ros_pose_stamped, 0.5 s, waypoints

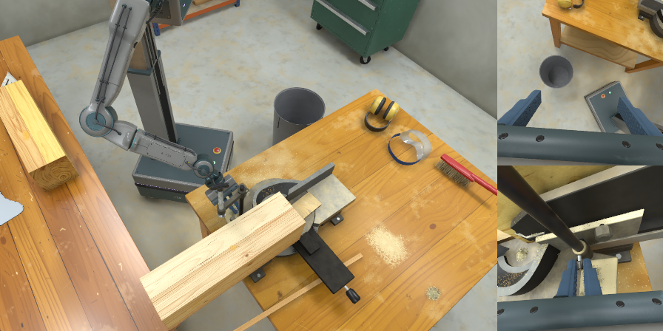R 423 -601 812, 61 -30 -73, -68 -68 -28, 9. L 441 388 1323, 28 -30 -91, -52 -84 11, 110. Camera 526 -1190 1962, -6 56 -82, 99 17 4
right_pose: {position: {x: 0.4234, y: -0.6013, z: 0.8122}, orientation: {x: 0.840, y: -0.400, z: 0.366, w: 0.007}}
right_gripper: {position: 0.0089}
left_pose: {position: {x: 0.4407, y: 0.3876, z: 1.3227}, orientation: {x: 0.944, y: -0.257, z: 0.176, w: 0.108}}
left_gripper: {position: 0.1100}

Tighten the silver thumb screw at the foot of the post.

right_pose: {position: {x: 0.4251, y: -0.6003, z: 0.8107}, orientation: {x: 0.760, y: -0.511, z: 0.382, w: -0.127}}
right_gripper: {position: 0.0000}
left_pose: {position: {x: 0.4426, y: 0.3867, z: 1.3223}, orientation: {x: 0.944, y: -0.257, z: 0.176, w: 0.108}}
